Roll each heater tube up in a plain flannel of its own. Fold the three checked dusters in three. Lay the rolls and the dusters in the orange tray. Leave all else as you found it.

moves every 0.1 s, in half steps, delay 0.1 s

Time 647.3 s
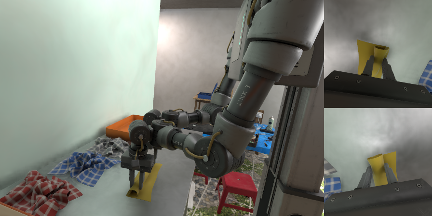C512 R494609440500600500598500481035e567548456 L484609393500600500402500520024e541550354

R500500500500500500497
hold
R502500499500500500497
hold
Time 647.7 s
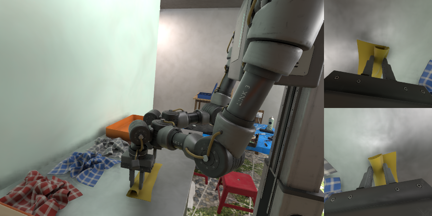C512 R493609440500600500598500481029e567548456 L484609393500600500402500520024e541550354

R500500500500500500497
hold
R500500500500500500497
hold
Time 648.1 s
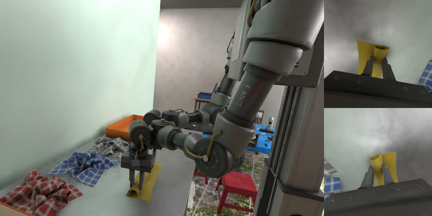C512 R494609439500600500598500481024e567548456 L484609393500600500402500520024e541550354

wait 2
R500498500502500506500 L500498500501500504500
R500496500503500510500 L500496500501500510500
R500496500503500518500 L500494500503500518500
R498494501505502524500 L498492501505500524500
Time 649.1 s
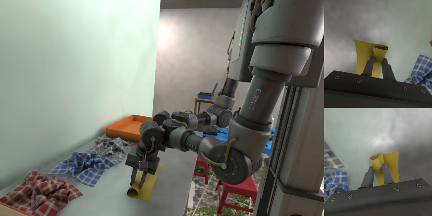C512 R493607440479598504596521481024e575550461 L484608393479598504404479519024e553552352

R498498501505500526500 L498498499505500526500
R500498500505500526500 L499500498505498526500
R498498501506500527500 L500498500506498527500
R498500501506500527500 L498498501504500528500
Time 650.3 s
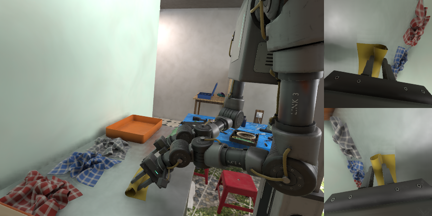C512 R492607440428568514567573487024e594552467 L483607394428568514433427514024e582550344

R500504500504500520500 L499504498504500520500
R500504500502500516500 L498504499504500515500
L498502501
L500500500501500502500
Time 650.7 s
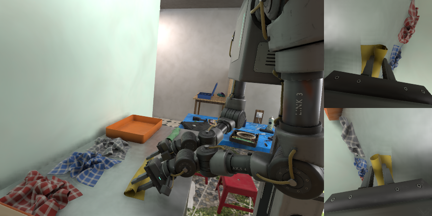C512 R492608440420557516556582488024e595552467 L483608394420558516444418511024e582550342

hold
hold
L500500500500500500506
L498498501
L500496500
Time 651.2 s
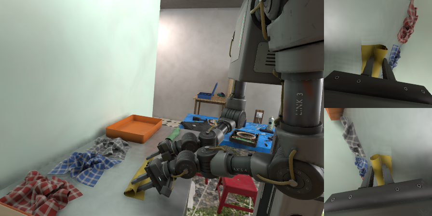C512 R492608440420557516556582488024e595552467 L483608394420557516444418511024e583550342

L504498499499500498505
L504496499
L504496499
L504492499499500496500
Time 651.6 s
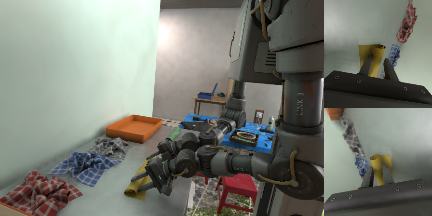C512 R492608440420557516556582488024e595552467 L483607394420558516444418511034e583549342

L506488500497500490507
L508486500498500484500
L506488498496500480504e505498517
L504490499495500476500e498500523
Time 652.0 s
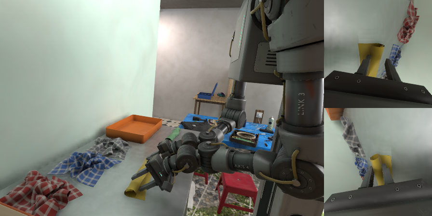C512 R492608440420557516556582488024e595552467 L485604393425564515437423513045e585549343

L502492499495500476503
L502494499495500474500
L504496499494500473504
L502496499494500471500
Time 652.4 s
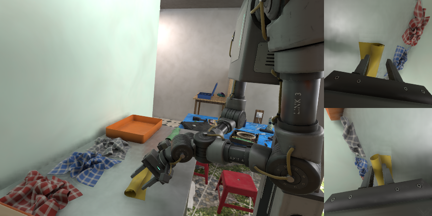C512 R492608440420557516556582488024e595552467 L485603393438577513424437515052e581550348

L502496499493500469507
L501496502493500469500e437508528
L501496502493500469500e416510511
L500500500493500469500
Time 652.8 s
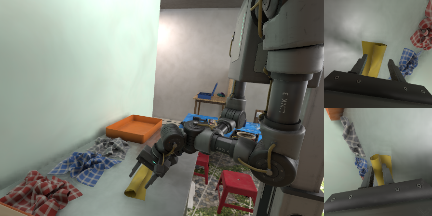C512 R492608440420557516556582488024e595553467 L486602393457590509412456518059e569551354

L499500504495500468500e387502497
L496500507495500468500e350498447
L493504498493500467500
L492510488490498465500e393484466
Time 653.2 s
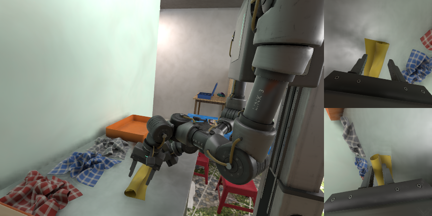C512 R492608440420557516556582488024e595552467 L486601395475597507405474519059e550551350

L493508496493498467500e444488499
L496508499493500475500e473492514
L498508501496500485500e493496519
L498512501e509500518
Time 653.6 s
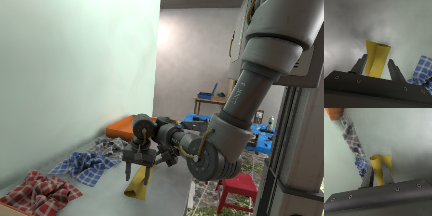C512 R492608440420557516556582488024e595552467 L484604394498600500402498519059e535549349

L499516498e519504517
L499518498e524504518
L500518500500500500500e524504518
L501516502e519504515
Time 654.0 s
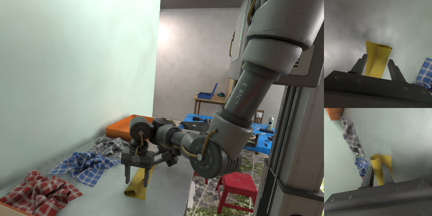C512 R492608440420557516556582488024e595552467 L484607393500600500402500519059e539549352

L500512500e511502511
Le505502505
hold
hold
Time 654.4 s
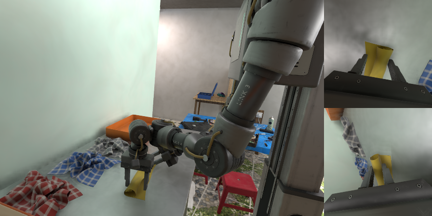C512 R492608440420557516556582488024e595552467 L484609393500600500402500519059e540550354

L500500500500500500497
hold
hold
hold
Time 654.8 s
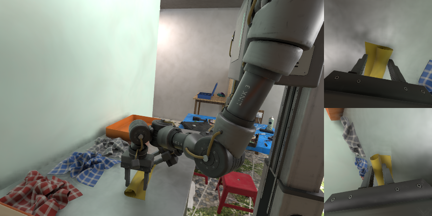C512 R492608440420557516556582488024e595552467 L484609393500600500402500519056e540550354

L500500500500500500497
hold
hold
hold
R498500501500500500506
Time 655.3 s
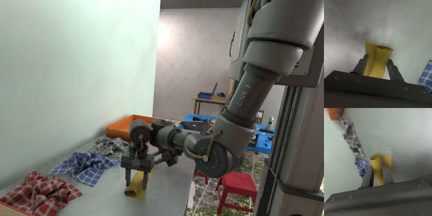C512 R492608440420557516556582489024e595552467 L484609393500600500402500519053e541550354

hold
R500498500 L500500500500500500497
R502500499500500500506
R502496499
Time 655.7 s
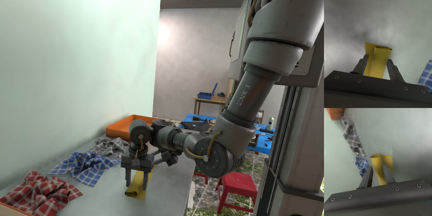C512 R492607440419557516556582489034e595552467 L484609393500600500402500519053e541550354

R506498500499500498500
R506494500498500494500 L500500500500500500497
R508488498499500490506
R508486498498500484500 L500500500500500500497
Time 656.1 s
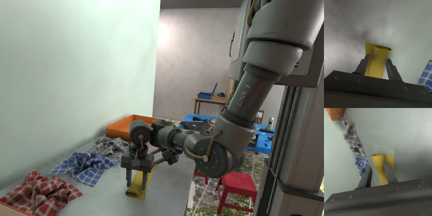C512 R493605440422560516559580488041e596552467 L484609393500600500402500519047e541550354

R507488496496500478500
R504490499495500476500 L500500500500500500497
R504492499495500476505
R502494499495500474500 L500500500500500500497
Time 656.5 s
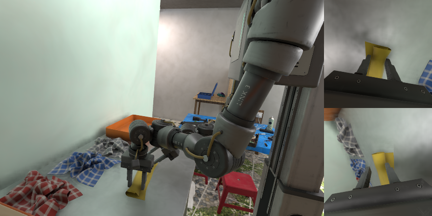C512 R494603439431571514570571486046e595552467 L484609393500600500402500519041e541550354

R502496499494500473500
R502496499494500471500 L500500500500500500497
R502494499494500473500
R499496498495500483500e467498516 L500500500500500500497
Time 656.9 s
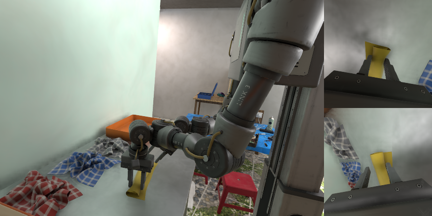C512 R495602439447584511582555484046e590552465 L484609393500600500402500519035e541550354

Re470498540
Re471496552 L501500502500500500497
R502500501499500498507e472492547
R502498501498500486500e473492528 L500500500500500500497
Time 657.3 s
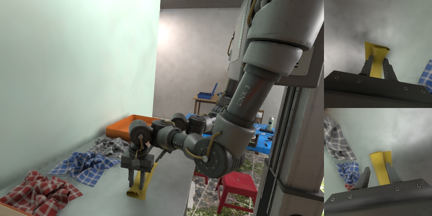C512 R495602439451587510585550483046e583552472 L484609394500600500402500519029e540550354

R502498499495500474500
R499498498494500471500 L499500498500500500497
R499500498494500471500
R498500501493500469500 L500500500500500500497
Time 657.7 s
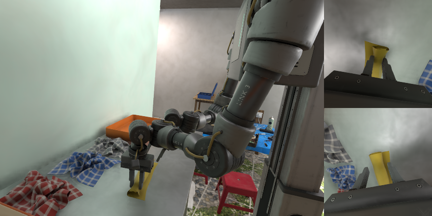C512 R495602439467594507592534481053e579551473 L484609393500600500402500519024e541550354

R496502501493500467500
R494504502493500467500
R492506502495500468500
R494508502495500476500
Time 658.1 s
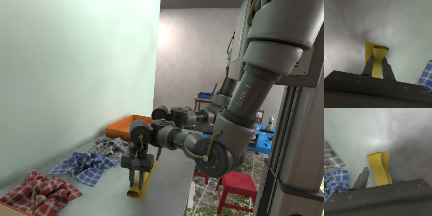C512 R494603440493600501598507480053e570549462 L484609394500600500402500519023e541550354

R496508501498500486500
R500512500498500492500
R500514500
R502518499500500500500
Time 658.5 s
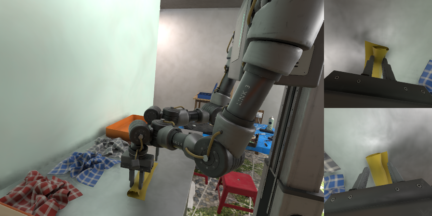C512 R494605440500600499598499480053e567548458 L484609394500600500402500519023e541550354

R500518500
R500516500
R500510500
R500506500
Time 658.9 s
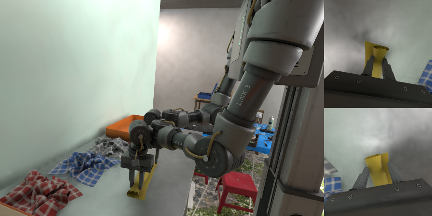C512 R494608440500600500598500480053e567548457 L484609393500600500402500519023e541550354

hold
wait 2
R500500500500500500497
hold
hold
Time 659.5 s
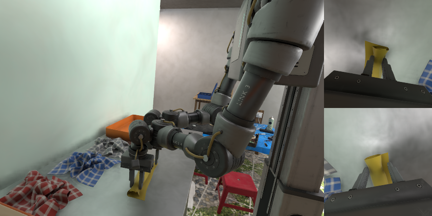C512 R493609440500600500598500480050e567548457 L484609394500600500402500519023e541550354

R500498500500500500497
hold
R500500500500500500497
hold
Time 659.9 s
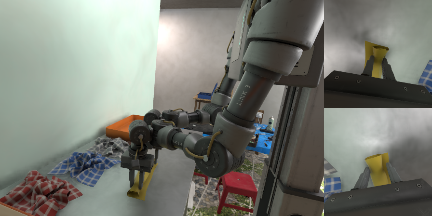C512 R493609440500600500598500480044e567548457 L484609393500600500402500519023e541550354

R500500500500500500497
hold
R500500500500500500497
hold
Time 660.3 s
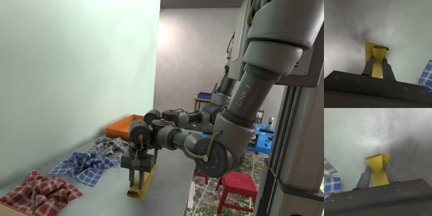C512 R493609440500600500598500480038e567548457 L484609393500600500402500519023e541550354

R500500500500500500497
hold
R500500500500500500497
hold
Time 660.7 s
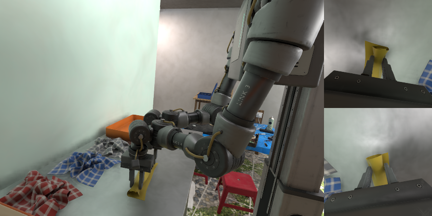C512 R493609440500600500598500480032e567548457 L484609394500600500402500519023e541550354

R500500500500500500497
hold
R502500499500500500497
hold
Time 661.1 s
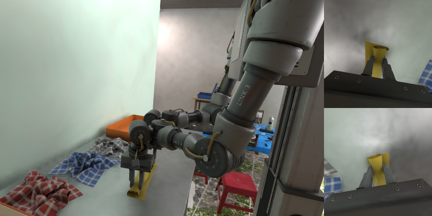C512 R493609440500600500598500480026e567548457 L484609394500600500402500519023e541550354

R500500500500500500497
hold
R500500500500500500497
hold
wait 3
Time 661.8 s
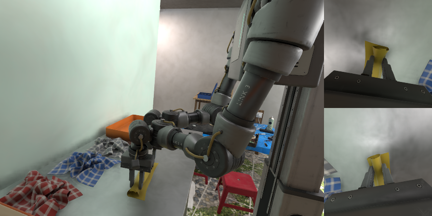C512 R493609440500600500598500480023e567548457 L484609393500600500402500519023e541550354

R500498500501500504500 L500498500501500504500
R500496500503500510500 L500496500503500510500
R502496499503500518500 L500494500503500518500
R500494500505500524500 L502492499505500524500
R500494500505500526500 L502494499505500526500
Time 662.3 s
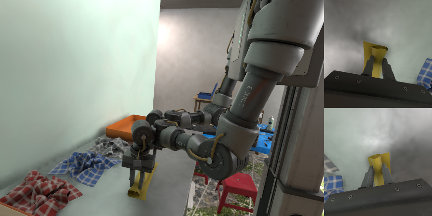C512 R493609440493600501598507481023e570549458 L484609393493600501402493520023e544550353

R501494502506500527500 L500496500506500527500
R500496500505500526500 L500496500505498526500
R500498500505500526500 L500496500505498526500
R500498500505500526500e528506519 L498498499505500526500
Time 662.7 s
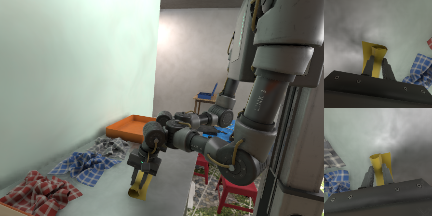C512 R493607440472596506594528481023e579551466 L484607394472596506406472519023e561552353

R500498500505500526500 L499500498505500526500e567496502
R502498499505500526500 L499498498505500526500
R500498500505500526500 L499498498506498527500
R501500502505500526500 L500498500506498527500
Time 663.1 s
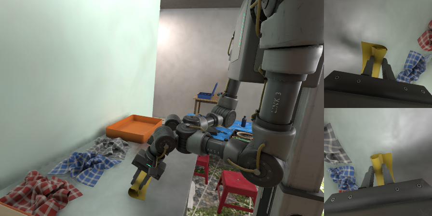C512 R493607439455589509587546483023e584552469 L484607393455589509413454518023e573551352

R501502502506500527500 L500500500506500527500
R500502500506500527500 L500502500506500527500
R500500500505500526500 L499502498505500526500
R500500500505500526500 L500500500505500526500
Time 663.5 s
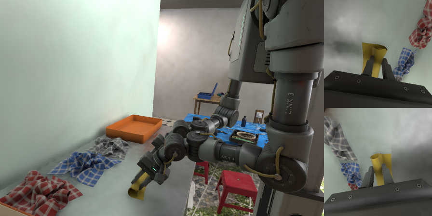C512 R493607440440579512578561484023e588552471 L484607394440579512422439516023e579550348

R500502500505500524500 L500500500505500526500
R498504501505500524500 L500504500505500524500
R500504500505500524500 L500504500505500524500
R500504500505500519500 L500504500504500520500
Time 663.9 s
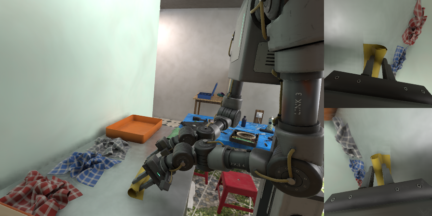C512 R493607440425565515564576487023e592552471 L484607394425565515436424513023e583549343

R500504500504500515500 L499504498504500515500
hold
hold
hold
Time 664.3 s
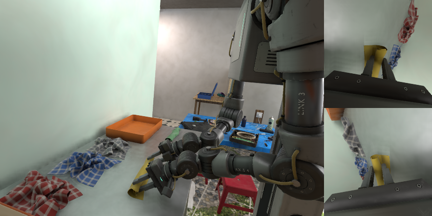C512 R493608439419557516556582489023e593552470 L484608394420557517444418511023e584549342

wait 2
L498500501498498501506
L498498501
L498496501500500500500
L500494500502500499510
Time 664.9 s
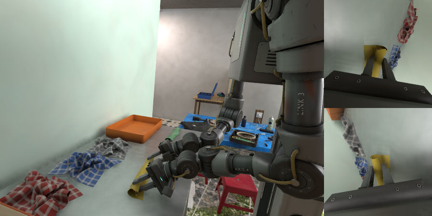C512 R493608439419557516556582489023e593552470 L484608393420557515444418512024e584549342

L504496499
L506496498499500498500
L506492500499500496500
L506488500497500490506
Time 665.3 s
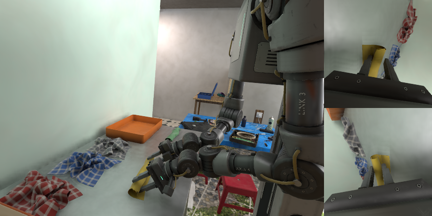C512 R493608439419557516556582489023e593552470 L484607393420558516443418511034e585549342

L506488500498500484500
L506488498496500480504
L506490498495500476500
L504494499495500474504
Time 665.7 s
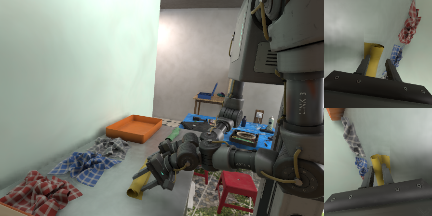C512 R493608439419557516556582489023e593552470 L486604393428567514434426513044e585549344

L502494499495500474500
L500494500494500473504
L502496501494500471500
L502496501493500469507
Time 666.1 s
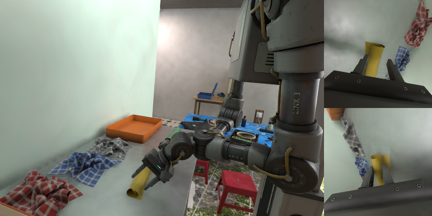C512 R493608439419557516556582489023e593552470 L487603393442581511421441516052e580550350

L502496499493500469500e442508529
L501498502493500469500e418510513
L500500500493500469500
L497498503496500470500e390504500
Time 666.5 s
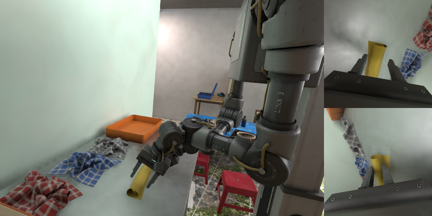C512 R493608440419557516556582489023e593552470 L487602393462592507410461518059e565551354

L494498508496502472500e353502444
L494504500494500471500e352494425
L494512487491498467500
L494508493493500467500e441486498
